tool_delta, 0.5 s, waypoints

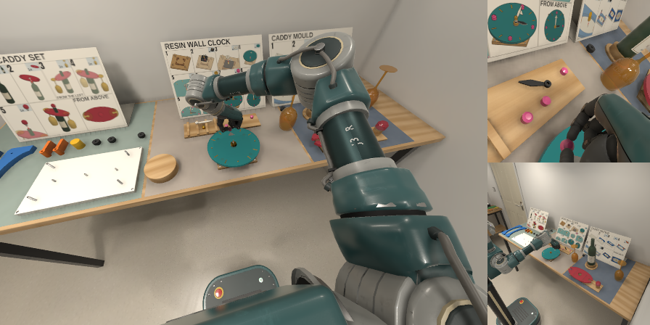R -55 451 506, -4 100 -3, 83 5 56, 4, tips 17 33 106, 18 59 108, 7 45 63, -10 43 56, -22 41 51. Base. Head -14 53. Camera 493, 0 80 60, 100 0 0

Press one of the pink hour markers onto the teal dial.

R495499510500500500496t501507496i502490494m500500500r500500500l500500500 B500500500 E501500
